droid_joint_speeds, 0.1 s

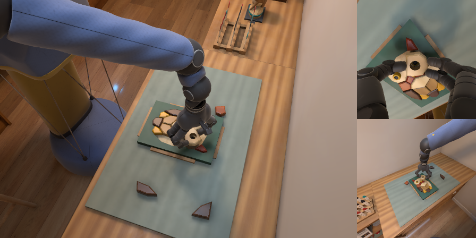R joints 125 19 -139 101 -49 26 -68, 797 -132 69, 0 0 -100, -57 -82 0, 43, tips 0 -33 159, 15 32 160, -15 32 160. Torso joints 610. Base. Camera 980 -578 893, -26 49 -83, 88 47 0

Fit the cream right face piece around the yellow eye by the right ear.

[-0.09, 0.06, 0.12, -0.02, -0.13, -0.06, -0.06, 0.82, 0.000, 0.000, 0.000, 0.000, 0.000, 0.000, 0.000, 0.000, 0.000, -0.002, 0.000, 0.000, 0.00]
